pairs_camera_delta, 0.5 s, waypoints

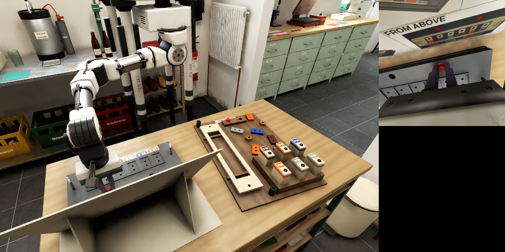R -251 193 626, 1 80 60, -89 28 -36, 16. Base. Camera 579, -1 -80 -60

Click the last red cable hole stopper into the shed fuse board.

position x=+0 y=-5 z=-3 rotation rx=+0.3 ry=-0.1 rz=-0.2 grip=+15 | base forward=+0 left=+0 turn_left=+0.0
